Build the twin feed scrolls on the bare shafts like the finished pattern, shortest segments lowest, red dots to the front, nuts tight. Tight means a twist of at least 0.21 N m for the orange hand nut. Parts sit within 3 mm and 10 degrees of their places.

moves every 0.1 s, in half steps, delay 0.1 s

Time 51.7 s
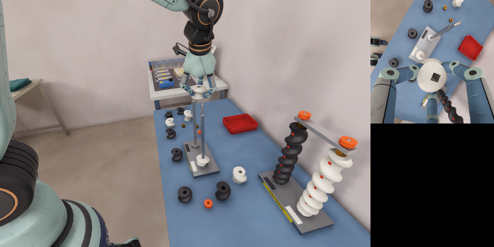C534 R509559379499592538597491522034t500477645i522512646m477514646e439472314

R527512496503508501500
R506504499
hold
R500500500499500498500
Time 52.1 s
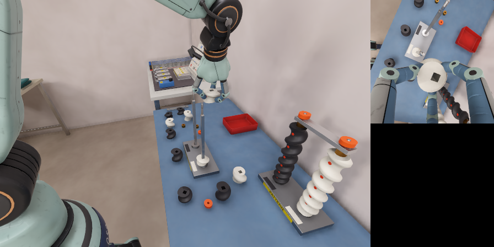C534 R515561378500592540598492517034t500477645i522512646m477514646e441473315

hold
hold
R491502505
R481506511503502501500
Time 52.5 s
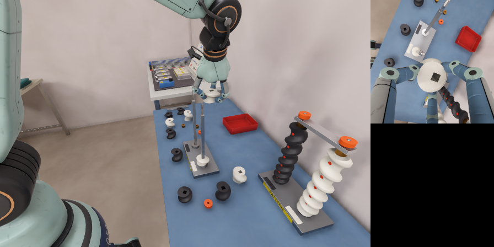C534 R515561378501592540598492517034t500477645i522512646m477514646e441473315

R473508518505502504500
R471510522505502504500
R476514519502502503500
R482514513502502503500
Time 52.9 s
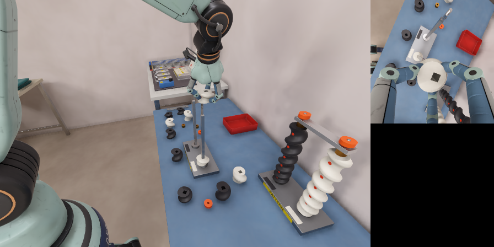C534 R509563382500591542599494515034t500477645i522512646m477514646e439472315

R491520505
R498524501
R500530500
R500538500
